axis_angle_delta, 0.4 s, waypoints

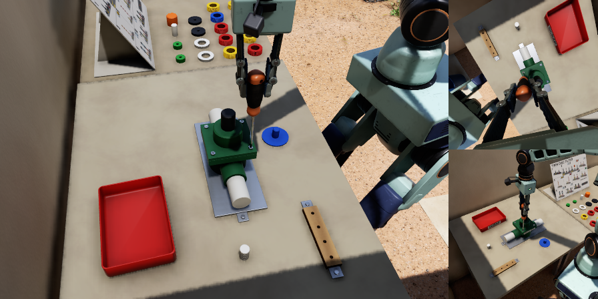R 439 15 270, 0 1 -100, 93 -36 0, 32. Base. Camera 726 516 717, -27 -62 -74, -92 40 1

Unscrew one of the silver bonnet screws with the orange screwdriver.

position: 0.0 0.0 -0.3; rotation: 0.00 -0.01 1.00 51.8; gripper: 2.4
base: 0.0 0.0 0.0
